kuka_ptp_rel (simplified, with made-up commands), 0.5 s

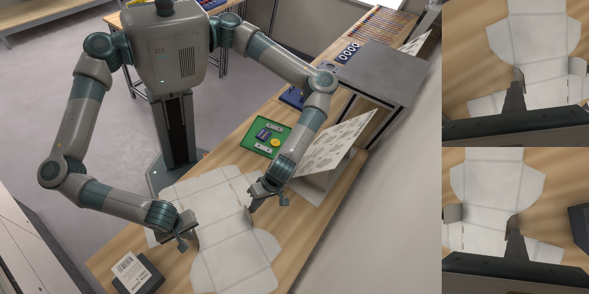R joints 63 34 -70 87 -103 82 -132, 658 -155 62, 0 25 -97, 1 -97 -25, 0. L joints 83 30 -103 87 -87 61 -124, 656 104 62, 1 -26 -97, 1 -97 26, 0. Torso joints 800. Base. Camera 943 -199 954, -54 28 -79, 40 91 4

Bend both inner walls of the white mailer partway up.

R: PTP_REL {A1 -2.33, A2 9.85, A3 -2.35, A4 15.09, A5 -4.62, A6 4.29, A7 6.44}
R: GRIP(38.0)
L: PTP_REL {A1 2.58, A2 8.03, A3 -5.83, A4 15.94, A5 -8.62, A6 3.45, A7 10.44}
L: GRIP(38.6)
